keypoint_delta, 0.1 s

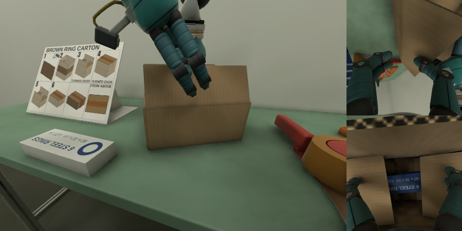R 34 77 363, -5 96 26, 99 0 16, 126, tips 0 -97 130, 12 87 138, -12 92 135. L 32 13 222, 52 78 35, -16 -32 94, 45, tips 0 29 144, 12 -33 146, -12 -33 147. Base. Head -8 22. Camera 175, 0 37 93, 100 0 0

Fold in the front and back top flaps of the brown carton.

R503508502501501498501500497t500501501i500504498m500499501 L497526516497493512499503500t500507502i500500500m500500500
